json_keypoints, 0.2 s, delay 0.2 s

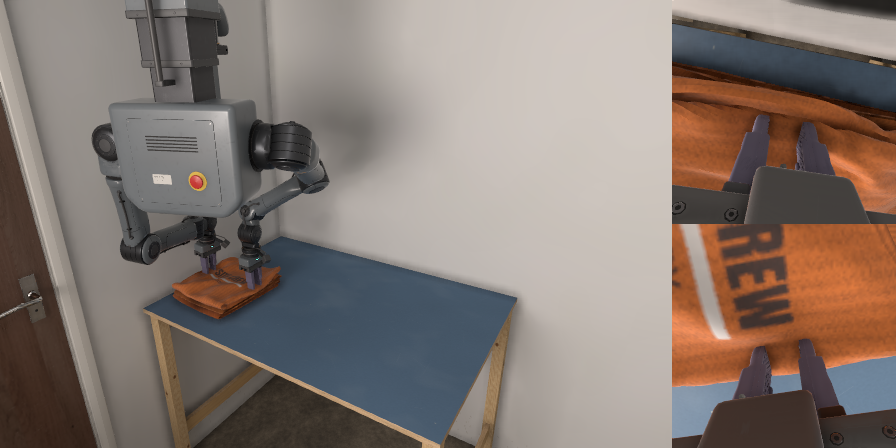R 360 33 68, 1 0 -100, 94 -34 1, 28. L 441 263 67, 2 7 -100, 94 -34 0, 28. Base. Camera -1023 -615 892, 90 22 -37, 23 -97 -1
{"right": {"points": [359.0, 32.7, 187.8, 337.6, 40.7, 67.6, 382.5, 24.5, 68.0]}, "left": {"points": [438.2, 254.4, 186.6, 463.7, 254.6, 66.9, 418.7, 270.7, 67.0]}, "base": [0.0, 0.0, 0.000]}

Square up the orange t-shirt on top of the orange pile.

{"right": {"points": [359.2, 32.7, 184.6, 337.7, 40.7, 64.4, 382.7, 24.4, 64.8]}, "left": {"points": [437.9, 255.3, 185.6, 463.4, 255.5, 66.0, 418.4, 271.7, 65.9]}, "base": [0.0, 0.1, 0.000]}
